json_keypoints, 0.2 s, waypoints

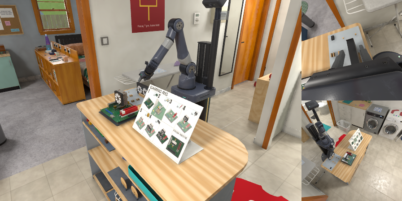R 383 -216 153, -1 -71 -71, -100 1 1, 48. Base. Camera 1255 1066 666, -55 -73 -42, -80 61 -2
{"arm": {"points": [384.3, -131.1, 237.8, 417.1, -216.1, 152.7, 349.4, -215.6, 153.1]}, "base": [0.0, 0.0, 0.000]}

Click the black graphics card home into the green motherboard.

{"arm": {"points": [385.3, -130.9, 227.3, 418.7, -216.2, 142.7, 350.9, -216.0, 142.9]}, "base": [0.0, 0.1, 0.000]}
